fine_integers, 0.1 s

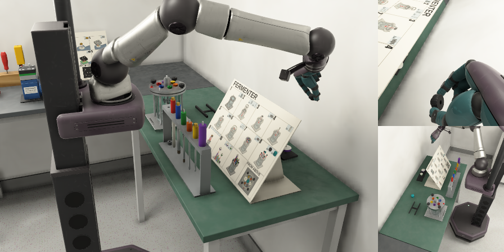R 641 -235 319, 50 0 -87, 0 100 0, 10, tips 15 30 124, 15 65 125, 7 45 63, -10 42 56, -22 42 51. Base. Camera -14 -1115 711, 26 86 -43, 96 -29 0
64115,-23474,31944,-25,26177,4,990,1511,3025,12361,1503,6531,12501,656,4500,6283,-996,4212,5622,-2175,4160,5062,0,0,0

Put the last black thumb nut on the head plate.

63957,-23299,32067,-27,26164,-13,0,1623,4233,12018,1736,5383,12108,656,4503,6276,-1043,4158,5688,-2139,4162,5054,-4112,2627,-10
